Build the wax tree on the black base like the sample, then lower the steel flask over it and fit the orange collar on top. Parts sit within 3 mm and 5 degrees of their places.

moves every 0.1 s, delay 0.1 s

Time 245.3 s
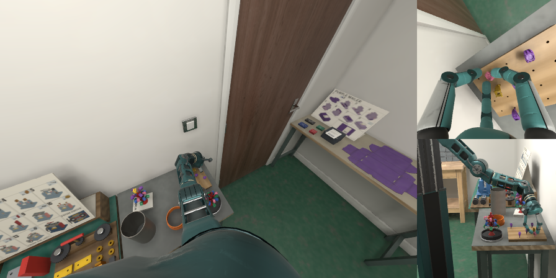C547 R487707381515597521443525422022t500481652i516509652m483510652e488628298 E520547

hold
hold
Ri497499500m503499500
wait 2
Ri497499500m503499500
Ri497499500
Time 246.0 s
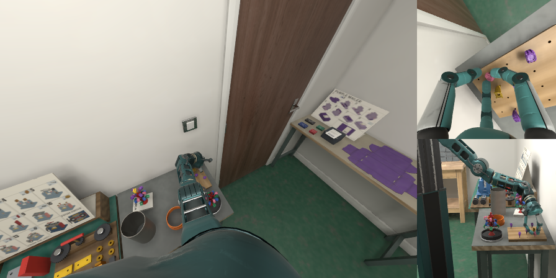C547 R487708381515597521443526422019t500480652i515508652m485509652e487628299 E520547

Rm503499500
Ri497499500m503499500
hold
Rm503499500
Ri497498500
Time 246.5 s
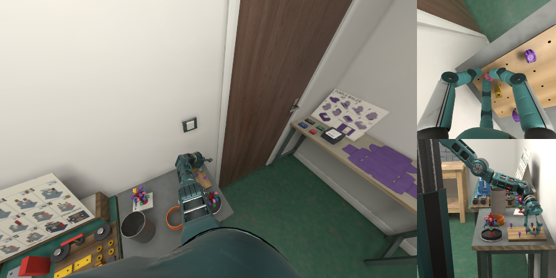C547 R487708381515597521443526422016t500480652i513507653m487507653e487628299 E520547

hold
Rm503498500
Ri496498499m504498499
Ri495497497
hold
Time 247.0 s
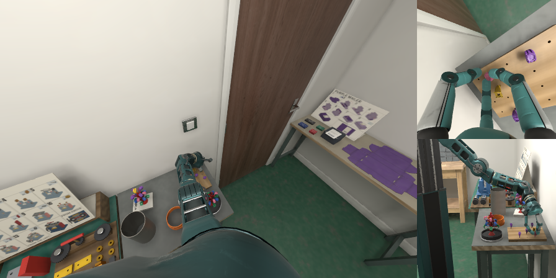C547 R487707381515597521443526422015t500480652i512507654m488507654e487628299 E520547

hold
hold
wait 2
R501499500
R501497500
R501494500
